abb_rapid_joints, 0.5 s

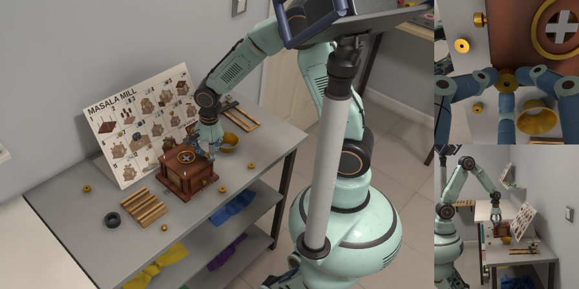R joints -23 18 121 -4 35 57, 369 162 121, 1 0 -100, 86 -51 1, 19, tips 0 -18 146, 16 9 146, -14 8 146. Torso joints 305. Base. Camera -310 814 1049, 51 -52 -68, -70 -71 2
MoveAbsJ [-23.5,18.3,121.0,-4.2,35.4,57.3], vmax, fine, tool0;
g_MoveTo 19.2;
Set_thumb [0.0,-17.9,146.2];
Set_index [16.0,9.3,146.4];
Set_middle [-14.2,8.3,146.1];
Set_torso [304.6];
Set_base [0.0,0.0,0.0];

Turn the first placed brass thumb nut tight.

MoveAbsJ [-23.8,18.2,121.3,-4.2,34.9,123.5], vmax, fine, tool0;
g_MoveTo 4.3;
Set_thumb [0.0,-6.8,141.3];
Set_index [2.2,1.7,139.4];
Set_middle [-3.9,-0.4,140.1];
